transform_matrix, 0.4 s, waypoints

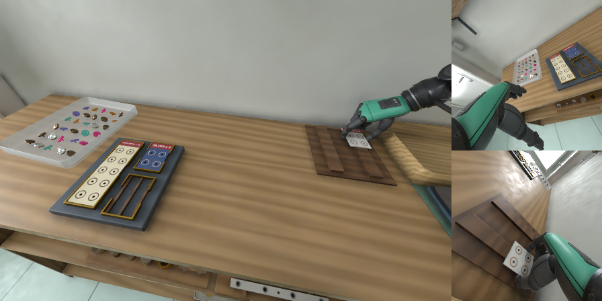R 607 -465 24, 17 -3 -98, 27 96 2, 36, tips 15 12 125, 15 81 126, 6 44 69, -10 41 61, -21 40 55. L 333 396 201, 0 0 -100, -100 0 0, 96, tips 15 12 123, 21 -106 124, 4 -106 125, -13 -107 122, -28 -104 102. Base. Head -6 26. Camera 222 -10 355, 72 -9 -69, -10 -99 3
right matrix: -0.947 0.271 0.172 0.607 0.269 0.963 -0.032 -0.465 -0.175 0.016 -0.985 0.024; gripper: 0.036; thumb: 0.015 0.012 0.125; index: 0.015 0.081 0.126; middle: 0.006 0.044 0.069; ring: -0.010 0.041 0.061; little: -0.021 0.040 0.055
left matrix: -0.001 -1.000 -0.004 0.333 -1.000 0.001 0.004 0.396 -0.004 0.004 -1.000 0.201; gripper: 0.096; thumb: 0.015 0.012 0.123; index: 0.021 -0.106 0.124; middle: 0.004 -0.106 0.125; ring: -0.013 -0.107 0.122; little: -0.028 -0.104 0.102
base: 0.000 0.000 0.000
head: -0.105 0.455

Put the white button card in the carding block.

right matrix: -0.949 0.272 0.161 0.604 0.271 0.962 -0.030 -0.456 -0.163 0.015 -0.987 0.045; gripper: 0.021; thumb: 0.015 0.016 0.125; index: 0.015 0.078 0.126
left matrix: -0.001 -1.000 -0.001 0.333 -1.000 0.001 -0.001 0.396 0.001 0.001 -1.000 0.200
base: 0.000 0.000 0.001
